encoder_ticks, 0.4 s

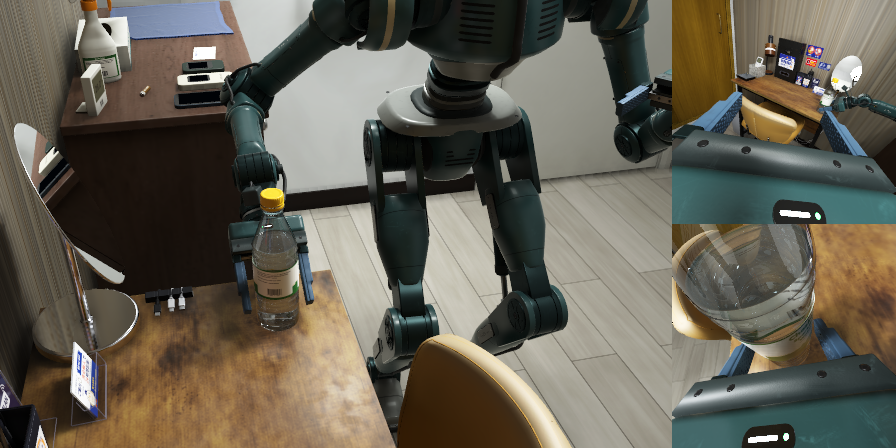R joints -34 39 25 115 -130 36 -5, 406 -449 39, 82 2 -57, 3 -100 1, 80. L joints 8 18 3 132 -101 66 -34, 421 100 279, 49 -87 -7, -87 -48 -5, 110. Torso joints 324. Camera 1169 -540 670, -82 19 -55, 22 98 0
1664,2493,2335,3361,564,2457,1986,80,2143,2252,2086,3549,895,2803,1658,110,324

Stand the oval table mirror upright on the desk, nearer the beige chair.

1512,2468,2429,3424,646,2411,1927,92,2143,2252,2086,3549,895,2803,1658,110,324
